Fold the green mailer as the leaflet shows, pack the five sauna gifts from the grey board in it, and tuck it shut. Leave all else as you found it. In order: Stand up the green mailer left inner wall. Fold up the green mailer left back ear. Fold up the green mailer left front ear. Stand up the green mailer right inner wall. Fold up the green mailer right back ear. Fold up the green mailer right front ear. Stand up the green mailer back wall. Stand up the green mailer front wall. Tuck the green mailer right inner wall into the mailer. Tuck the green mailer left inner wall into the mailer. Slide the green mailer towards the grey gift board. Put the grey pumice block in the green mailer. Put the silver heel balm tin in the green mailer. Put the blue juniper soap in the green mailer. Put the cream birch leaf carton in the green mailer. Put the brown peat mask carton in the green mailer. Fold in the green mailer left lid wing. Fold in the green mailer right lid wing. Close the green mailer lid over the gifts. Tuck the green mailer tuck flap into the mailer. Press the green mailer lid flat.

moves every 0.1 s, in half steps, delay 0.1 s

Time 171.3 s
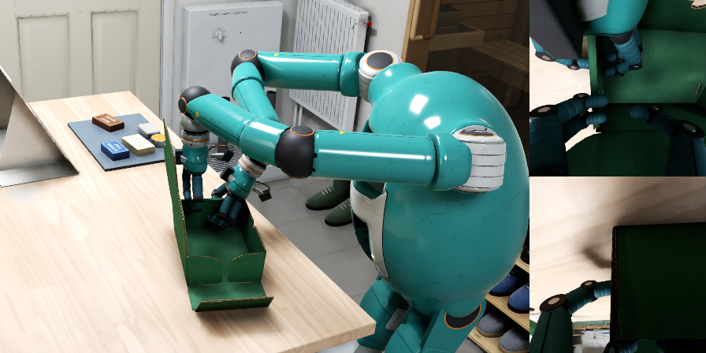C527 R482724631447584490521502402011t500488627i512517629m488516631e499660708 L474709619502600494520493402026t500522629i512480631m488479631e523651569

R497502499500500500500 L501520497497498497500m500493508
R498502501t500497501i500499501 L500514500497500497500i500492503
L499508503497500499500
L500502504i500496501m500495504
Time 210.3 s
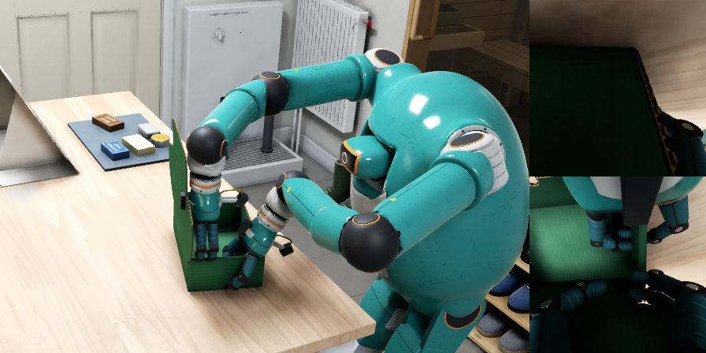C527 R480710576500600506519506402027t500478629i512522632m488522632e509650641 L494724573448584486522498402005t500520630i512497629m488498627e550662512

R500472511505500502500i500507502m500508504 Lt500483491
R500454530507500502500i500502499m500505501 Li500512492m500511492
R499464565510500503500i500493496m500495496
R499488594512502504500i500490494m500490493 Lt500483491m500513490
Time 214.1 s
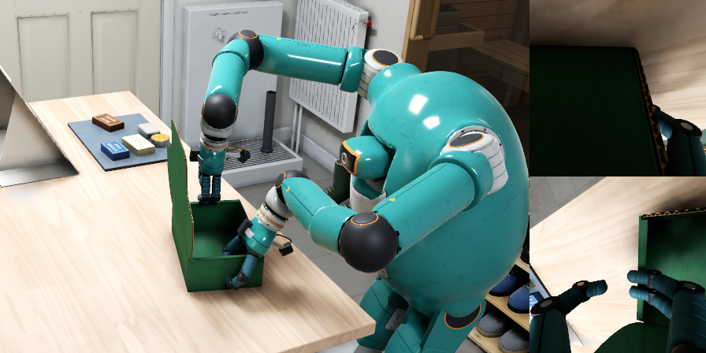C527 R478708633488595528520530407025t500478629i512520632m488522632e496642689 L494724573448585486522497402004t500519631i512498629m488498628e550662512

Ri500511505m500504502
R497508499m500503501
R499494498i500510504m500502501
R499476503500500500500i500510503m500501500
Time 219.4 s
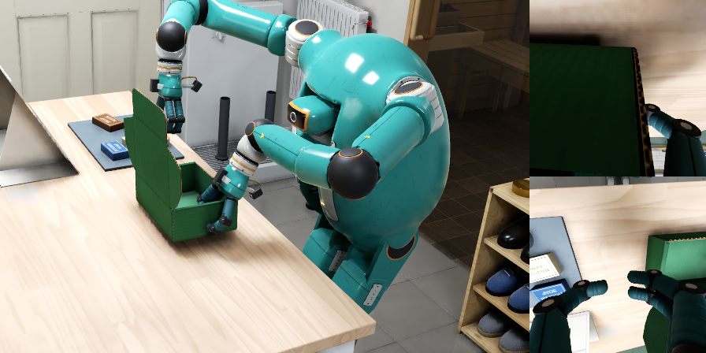C527 R449697689498598482545485412024t500479629i512520631m488520631e461640773 L480718615453584475544497410004t500519631i512498629m488498628e549659567

B504467507
B503469507
B503473506
B503477506
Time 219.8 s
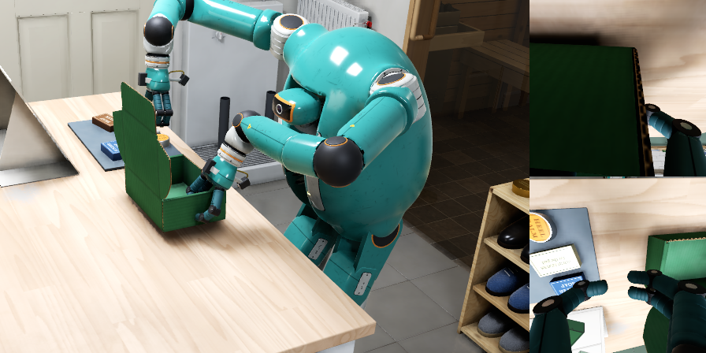C527 R442697698498598482547485413024t500479629i512520631m488520631e451640782 L474718624453584474545497411004t500519631i512498629m488498628e544659579

B503481505
B502486503
B501491501
hold
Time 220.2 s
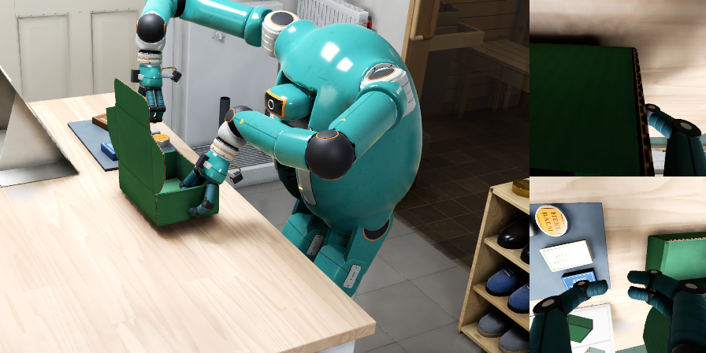C527 R436697703498598481548484414024t500479629i512520631m488520631e445640788 L470718630454584473547497412004t500519631i512498629m488498628e540659585

hold
hold
hold
hold
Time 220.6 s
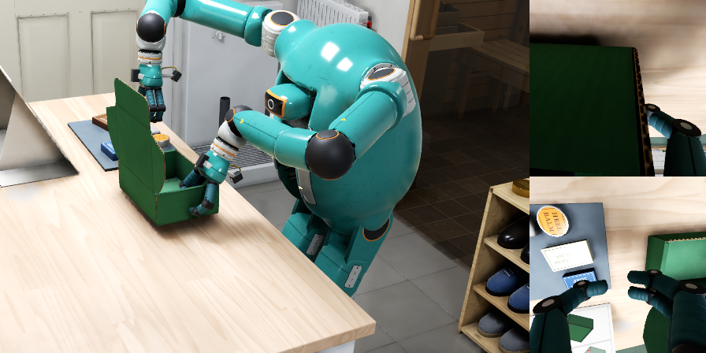C527 R437697703498598482548485414024t500479629i512520631m488520631e445640788 L470718630454584473547497412004t500519631i512498629m488498628e540659586

hold
hold
hold
R490498502 L478504504
R481498505 L459510509500498500500
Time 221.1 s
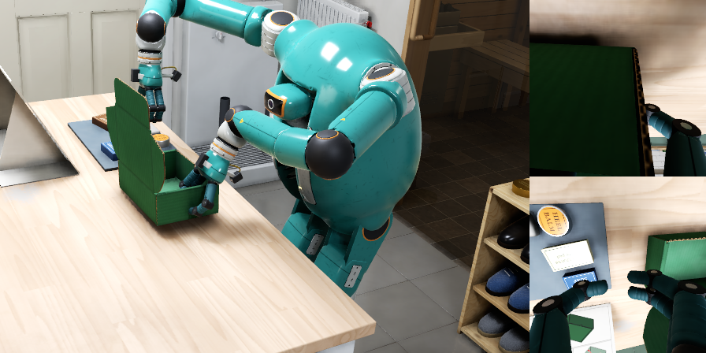C527 R437697704498598482548485414024t500479629i512520631m488520631e445640788 L470718630454584473547497412004t500519631i512498629m488498628e540659586

R472496506497498499500 L463516510
R468496506 L479520506501498502500
R474496505498498501500 L493522503
R480496503 L500520500i500510493
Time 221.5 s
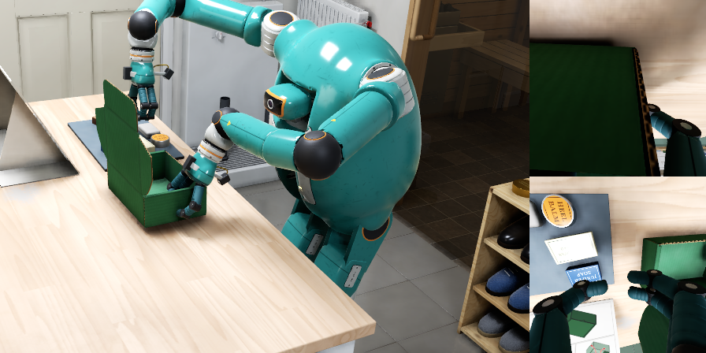C527 R431696705499598480549483414024t500479629i512520631m488520631e445641789 L462721632454584472548497412004t500519631i512498629m488498628e535661589

R488496502 L502512499
hold
R498500501499500498500
hold
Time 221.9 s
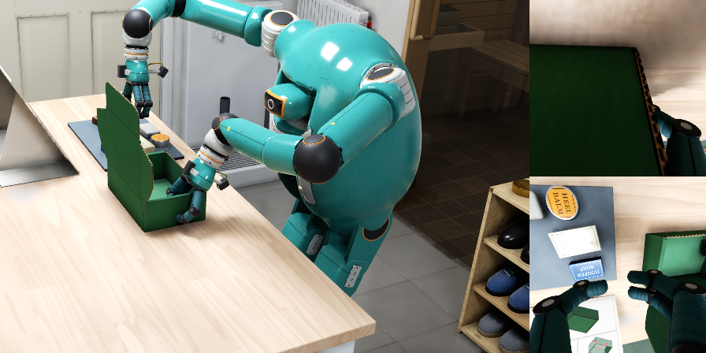C527 R428696705499598480549483415024t500479629i512520631m488520631e445641789 L462724632454584472548498412004t500519632i512498629m488498628e535663590

R500500500500500500500
L500502500499500498500t500488495i500508495m500512490
Lt500496499i500503499m500505497
L500500500t500501500i500499500m500499500
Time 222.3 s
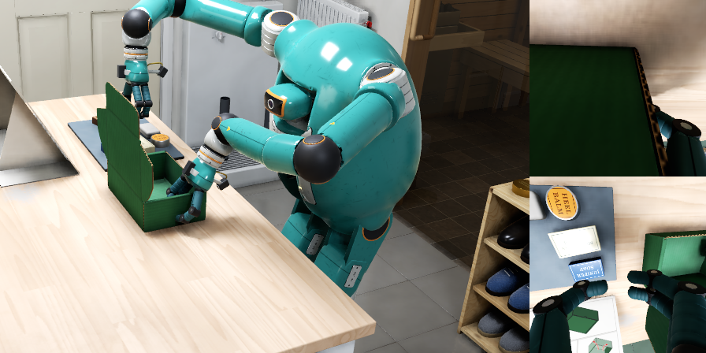C527 R428696705500598480549483415024t500479629i512520631m488520631e445641790 L462724632454585472548498412004t500519632i512498629m488498628e534663590

Lt500502500i500498500m500498500
Lt500503500i500496500m500496500
Lt500504500i500496500m500495500
Lt500510499i500483500m500483502
Lt500509498i500482500m500483502
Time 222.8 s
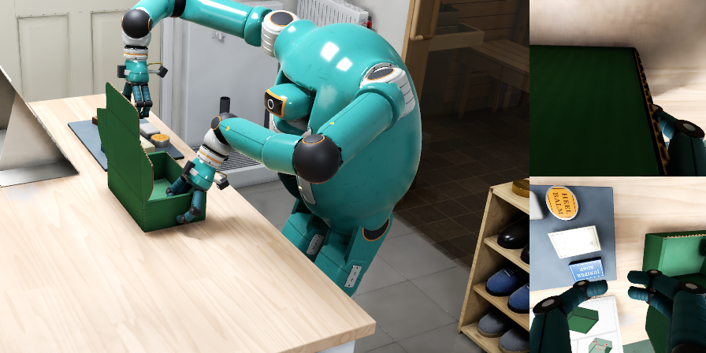C527 R428696705500598480549483415024t500479629i512520631m488520631e445641790 L463724632455585472548497412010t500522632i512495630m488496628e534663590

Lt500503498i500483501m500484502
Lt500497498i500491501
Lt500496499
hold
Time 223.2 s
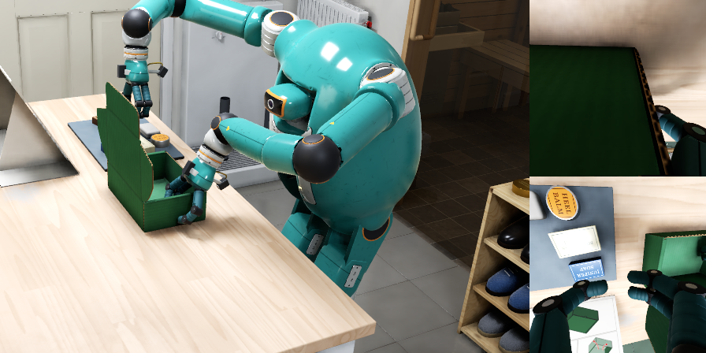C527 R428696705500598480549483415024t500479629i512520631m488520631e445641790 L462724632454585472548497412035t500529630i512477630m488478630e534663590

Lt500499500
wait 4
L500498500
L500496500
L500482500
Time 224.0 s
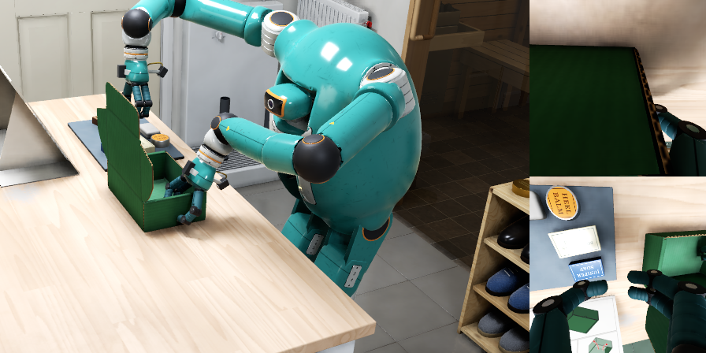C527 R428696705500598480549483415024t500479629i512520631m488520631e445641790 L462724632454585472548497412033t500526629i512476631m488476630e534663590

L500468500
L500460500501500497500
L501454497504500494500
L504434492508498486500
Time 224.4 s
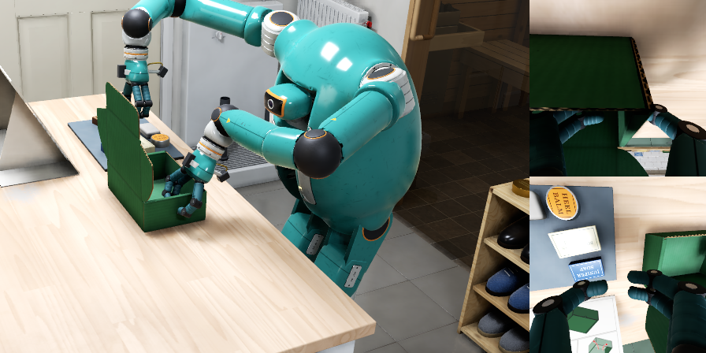C527 R428696705500598480549483415024t500479629i512520631m488520631e445641790 L463718632455585473548497412033t500526629i512476631m488476630e534660589

L507418489511496477500
L507418491511496477500
L505434492510498481500
L502464495507500489500
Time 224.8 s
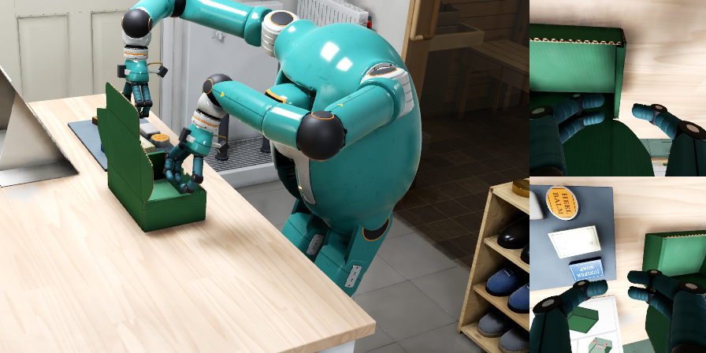C527 R428695705499598480549483415024t500479629i512520631m488520631e445641790 L464702630467592478549497413033t500526629i512476631m488476630e535649589

hold
L500500500
hold
hold
hold
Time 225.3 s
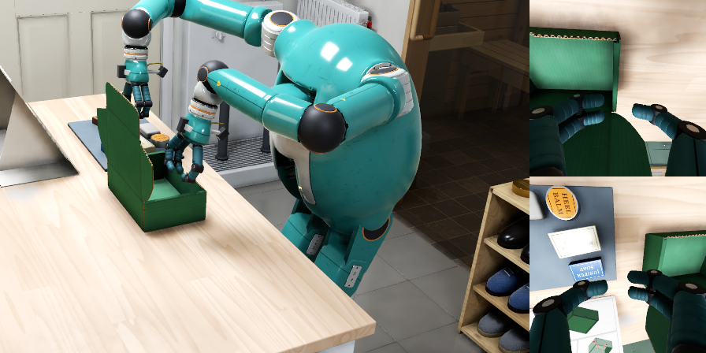C527 R428696705500598480549483415024t500479629i512520631m488520631e445641790 L465697629471594481549497413033t500526629i512476631m488476630e535647589

L499500498
hold
L499500498
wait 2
Lm500499501
Lt500505506i500494506m500494506
Lt500518515i500479515m500479515
Lt500537517i500462516m500462516
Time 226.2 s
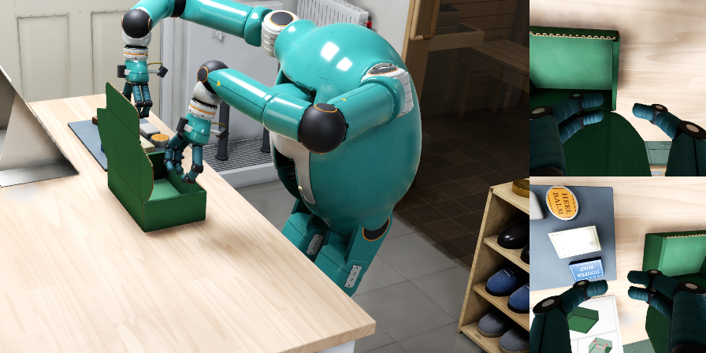C527 R428696705500598480549483415024t500479629i512520631m488520631e445641790 L465697629471594481549497413039t500529632i512473634m488473634e535647589

Lt500538511i500458510m500458510
Lt500531503
Lt500517498
Li500495499m500495499
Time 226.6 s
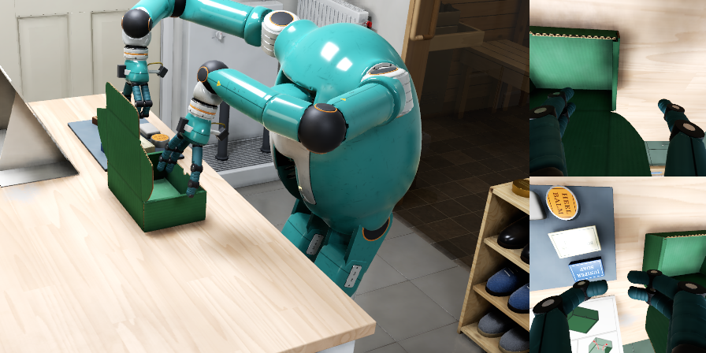C527 R428696705500598480549483415024t500479629i512520631m488520631e445641790 L465697629471594481549497413124t500570647i512429647m488429647e535647589

Lt500503499
Rt500500501
Rt500494506i500506506m500506506
Rt500479515i500523515m500522515
Rt500458517i500542517m500542517
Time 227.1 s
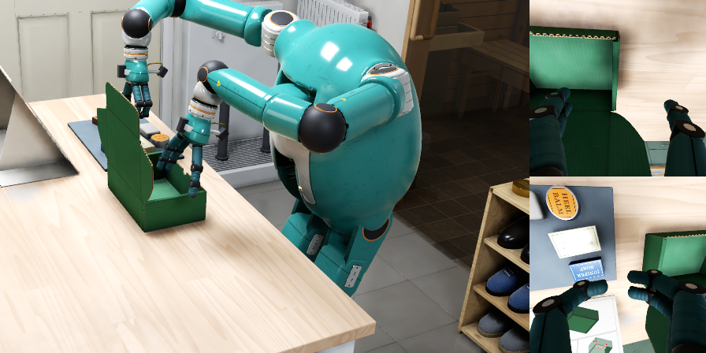C527 R428696705500598480549483415025t500478631i512521632m488521632e445641790 L465697629471594481549497413126t500575645i512426647m488426646e535647589

Rt500454511i500547510m500547510
hold
Rt500482498i500517498m500517498
Rt500493498
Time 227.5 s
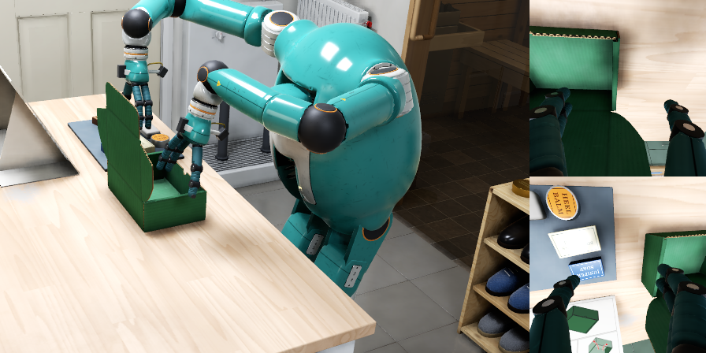C527 R428696705500598480549483415120t500432648i512568648m488568648e445641790 L465697629471594481549497413126t500575645i512426647m488426646e535647589

Rm500502499
R501502502500498500500t500503499i500497499m500497499 L502500499
R502504516501484502500t500511499i500489499m500488499 L504500494
R502508533501470504500t500512500i500489500 L507500489501498497500e509490495
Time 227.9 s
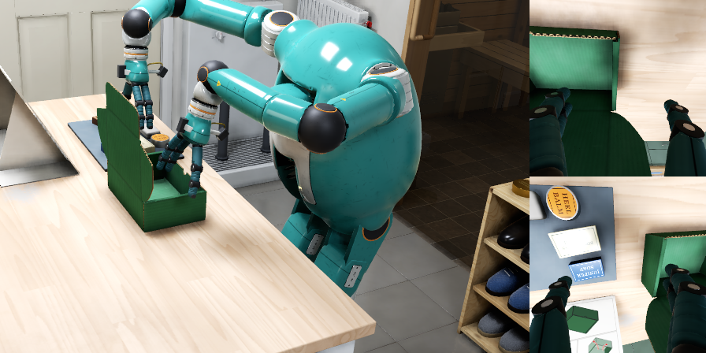C527 R428696705500598480549483415126t500425646i512573647m488574647e445641790 L465697629471594481549497413126t500575645i512426647m488426646e535646589

R504510544502462506500t500511500i500489500m500489500 L509498484
R505510543502462506500t500508500i500488500m500489500 L510498481501500497500
R505510541501462504500t500506500i500489500m500488500 L513498478502500495500
R505512541501462504500t500505500i500489500m500489500 L515498473502500495500
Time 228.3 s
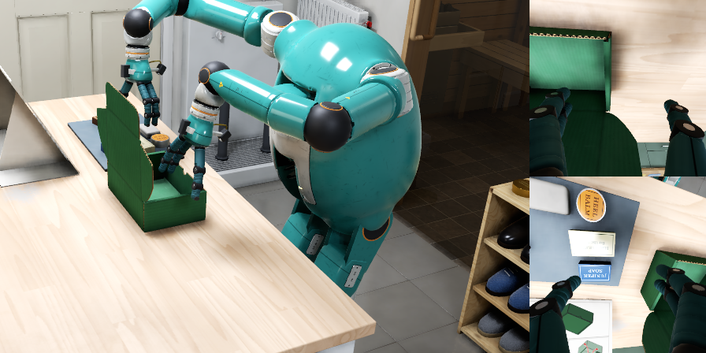C527 R429698714501598481570486430102t500440646i512559647m488559647e448641797 L467697626473594481550497413126t500575645i512426647m488426646e538645587

R505512541501464504500t500505500i500488500m500489500 L517498470502500495500
R505510541501464504500t500507500i500488500m500488500 L518498470504500494500
R503510542502462506500t500508500i500489500m500489500 L520498469507500495500
R503510542502462506500t500509500i500495500m500495500 L523498470509500495500
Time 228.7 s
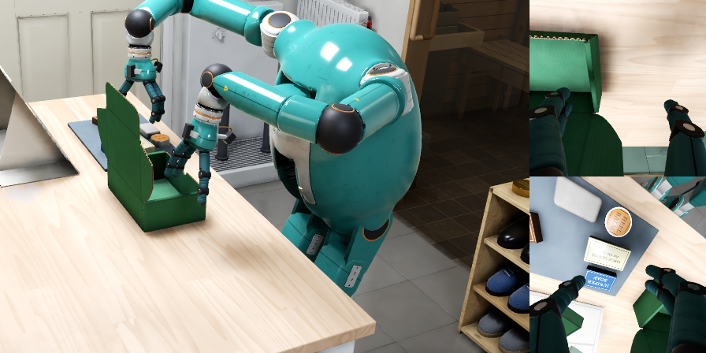C527 R430700723503598483588489453082t500446646i512545647m488545647e452641804 L470696620477596484549497413126t500575645i512426647m488426646e543645584

R505510541501462504500t500509500i500496500m500496500 L521496475511502494500
R505510541501462504500t500509500 L518496480511502496500
R505510541502462506500t500497500i500499500m500499500e522486524 L518498485512502498500
R505510541502464506500t500505499i500493499m500493499 L516496485512502498500
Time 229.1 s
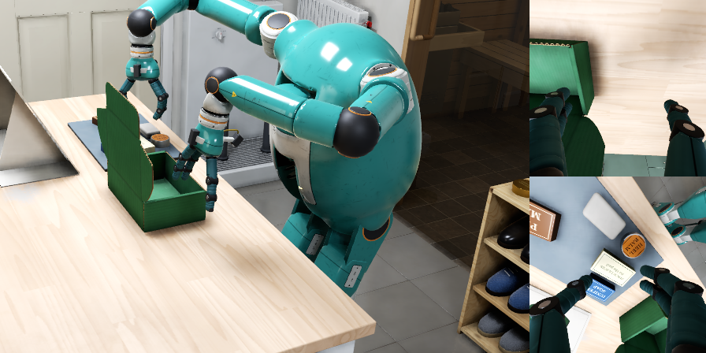C527 R431702732504599485598493481065t500457646i512539647m488538647e456640810 L475696614480598491549502413126t500575645i512426647m488426646e550644581

R505510541501464504500t500503500i500499500m500499500 L517496487512502498500
R504512544501462504500t500508499i500495499m500495499 L515498490512500498500
R503510542502462506500t500517497i500490498m500490498 L514498491512500498500
R505510541502462506500t500501500i500502500m500502500 L513498489512502498500
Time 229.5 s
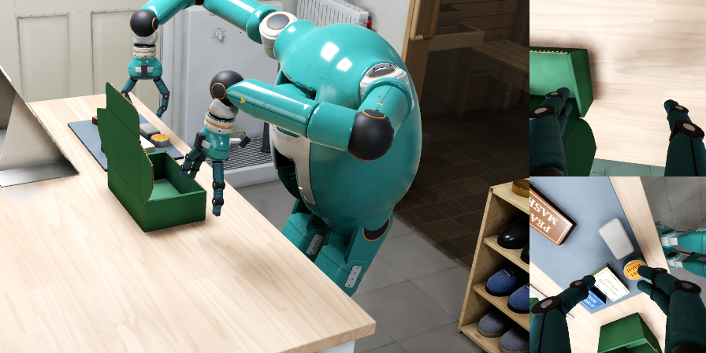C527 R432705742505599487600497509058t500460646i512535646m488535646e461637815 L479695612481598501548509413126t500575645i512426647m488426646e556645580

R505510541501462504500 L514498491512502498500
R504510539503466503500 L512498493510502498500
R502506523501480504500
R501502508500492500500t500499500 L501500497
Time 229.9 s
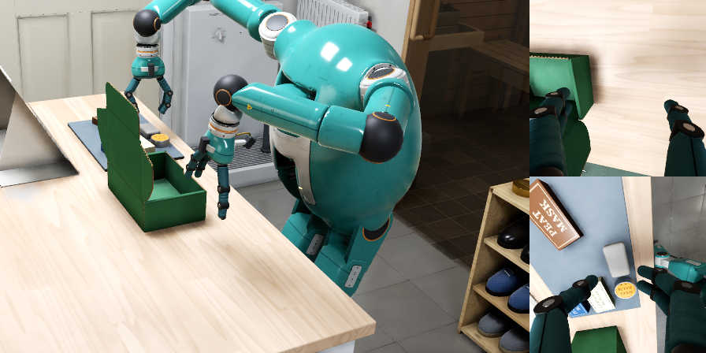C527 R432707751504599490593500536056t500463646i512536646m488536646e467635820 L482694610483598509546516413126t500575645i512426647m488426646e561645578

hold
hold
R501500497500518500500
R501502497500534500500
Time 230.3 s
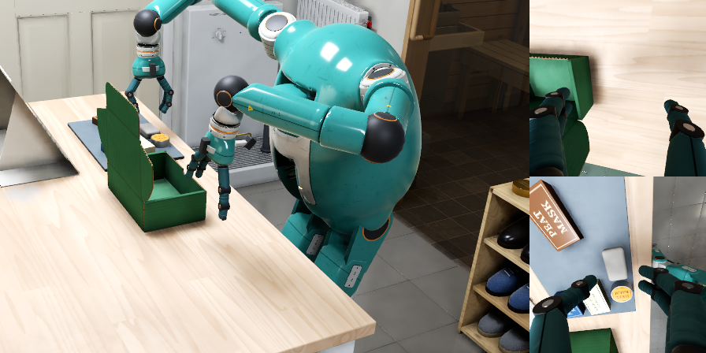C527 R433707752505599490592500540058t500462646i512537646m488537646e467634820 L482694610483598510546517413126t500575645i512426647m488426646e561645578

R500504500500538500500
R498502501500538500500
R498502501500538500500
R500502500500538500500
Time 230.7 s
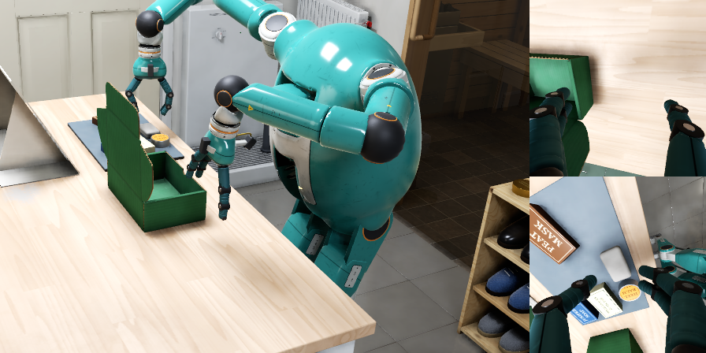C527 R433708752502599489599500513058t500462646i512537646m488537646e468634821 L482694610483598510546517413126t500575645i512426647m488426646e561645578

R502504499502538499500
R500504500502538499500
R500504500500538500500
R500502500500538500500
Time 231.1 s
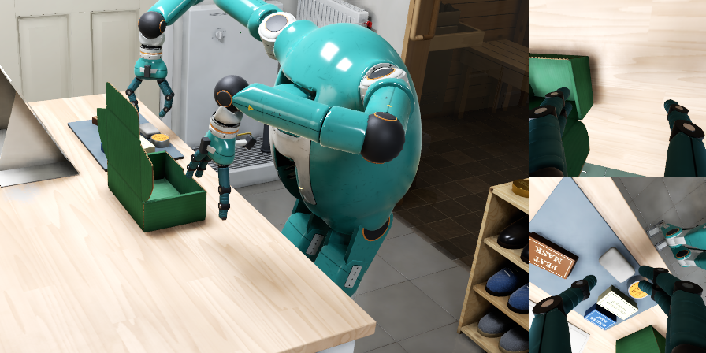C527 R432708751499599490599500484058t500462646i512537646m488537646e468634821 L482694610483598510546517413126t500575645i512426647m488426646e561645578

R499502498500536500500
R499502498500536500500
R500502500500538500500
R500502500500538500500
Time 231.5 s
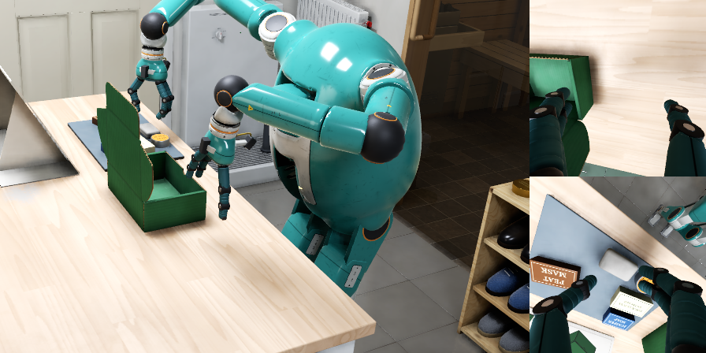C527 R432709751496599491590500457058t500462646i512537646m488537646e468634821 L482694610483598510546517413126t500575645i512426647m488426646e561645578

R500504500500538500500
R499504498500538500500
R499502498500538500500
R500502500500538500500
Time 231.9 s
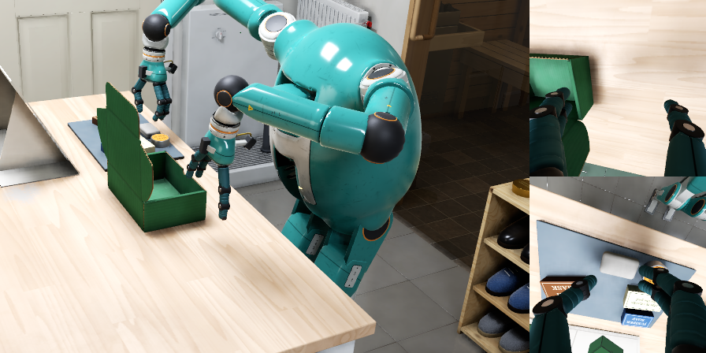C527 R432710751493599492574500432058t500462646i512537646m488537646e468634821 L482694610483598510546517413126t500575645i512426647m488426646e561645578

R500504500500536500500
R500504500500536500500
R500502500500538500500
R500502500500538500500e495496491
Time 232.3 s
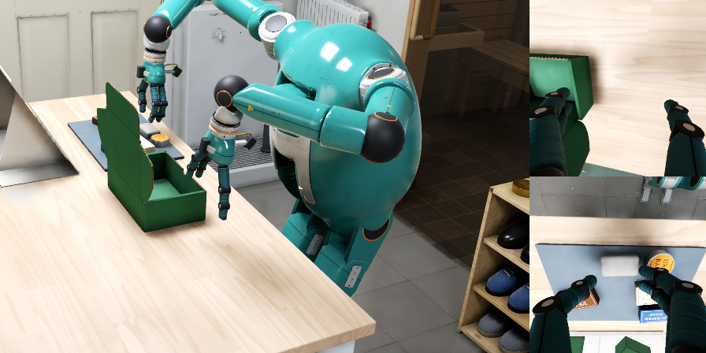C527 R432710751491599494555500416058t500462646i512537646m488537646e467635821 L482694610483598510546517413126t500575645i512426647m488426646e561645578

R499502498502538499500
R499502498500538500500
R500504500500538500500
R498502501500538500500
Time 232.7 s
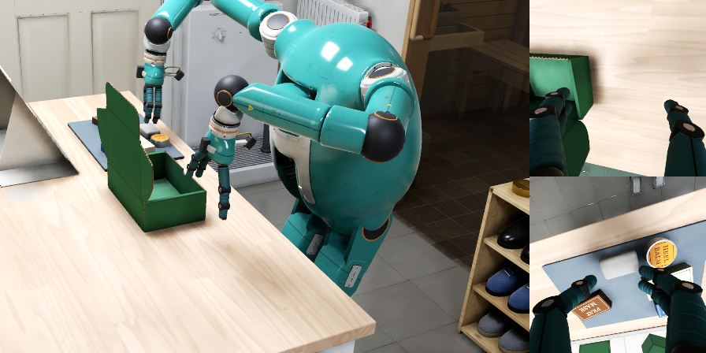C527 R432711751490599497524500403058t500462646i512537646m488537646e466635819 L482694610483598510546517413126t500575645i512426647m488426646e561645579

R499502498500538500500
R499502498500538500500
R499502498500536500500
R500504500500536500500
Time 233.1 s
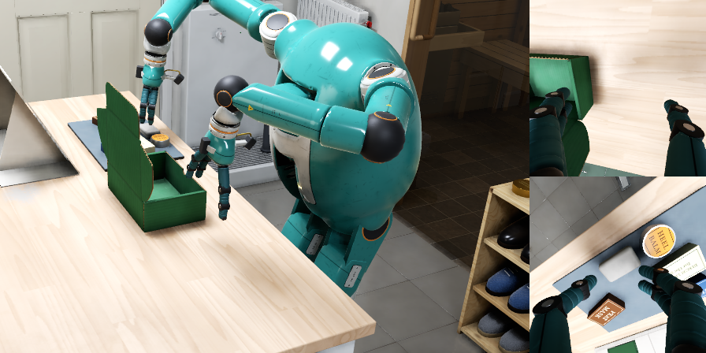C527 R432711751490599500495500400058t500462646i512537646m488537646e465636818 L482694610483598510546517413126t500575645i512426647m488426646e561645579

R500504500500538500500
R500502500500538500500
R497502499500538500500
R497502499500538500500
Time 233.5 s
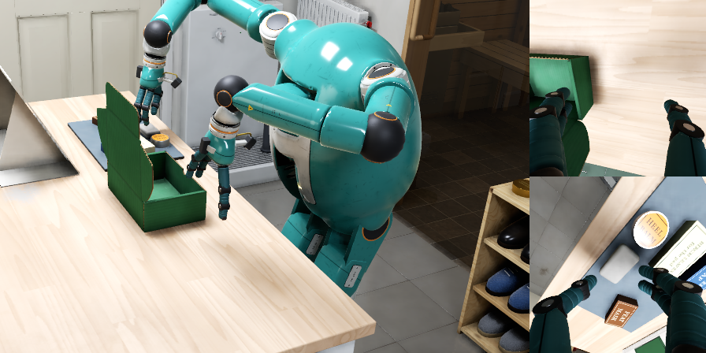C527 R432712751490599503470500404058t500462646i512537646m488537646e463637817 L482694610483598510546517413126t500575645i512426647m488426646e561645579

R500504500500538500500
R500504500500538500500
R500502500502538499500
R499502498502536499500
